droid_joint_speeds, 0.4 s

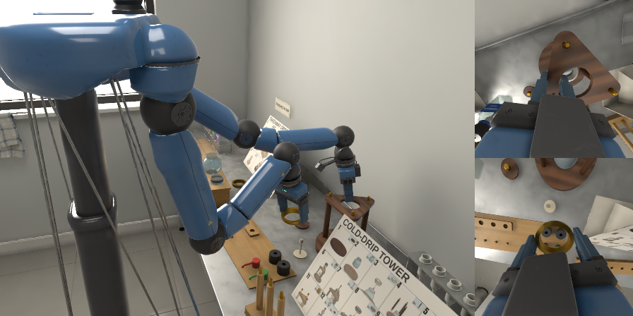R joints -21 8 118 0 -112 -2, 471 -66 208, 22 9 -97, 39 -92 0, 75. L joints -19 51 45 2 -84 -9, 713 -8 200, 19 -9 -98, -46 -89 0, 27. Torso joints 738. Base. Camera -8 -949 824, 28 87 -40, 95 -31 1

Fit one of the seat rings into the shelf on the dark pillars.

[0.00, 0.00, 0.00, 0.00, 0.00, 0.00, 0.30, 0.00, 0.02, -0.04, 0.00, 0.00, 0.00, 0.55, 0.000, 0.000, 0.000, 0.000]
